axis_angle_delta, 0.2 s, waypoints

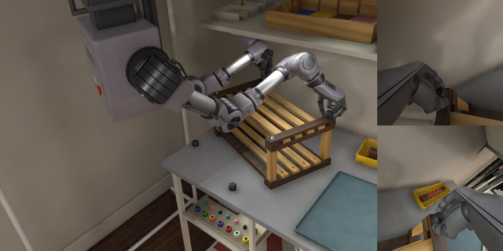R 654 -198 232, 0 0 -100, 77 -64 0, 22, tips 14 28 124, 22 65 125, 5 64 125, -12 41 57, -27 39 52. L 655 199 231, 0 0 -100, -85 -53 0, 22, tips 15 -28 124, 22 -65 126, 5 -65 126, -12 -42 57, -27 -39 52. Base. Camera -189 -1011 924, 29 79 -54, 91 -41 -11

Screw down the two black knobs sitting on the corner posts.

right position: 0.1 0.1 0.0; rotation: -0.01 0.00 -1.00 27.5; gripper: 0.7; thumb: 0.3 1.8 -0.5; index: -0.1 -0.9 -0.3; middle: 0.0 -0.9 -0.4; ring: 0.0 0.0 -0.1; little: 0.0 0.0 0.0
left position: -0.1 0.1 0.0; rotation: 0.00 0.00 -1.00 27.2; gripper: 0.7; thumb: 0.1 -1.7 -0.5; index: -0.1 0.8 -0.2; middle: 0.0 0.9 -0.3; ring: 0.0 0.0 -0.1; little: 0.0 -0.1 -0.1
base: 0.0 0.0 0.0
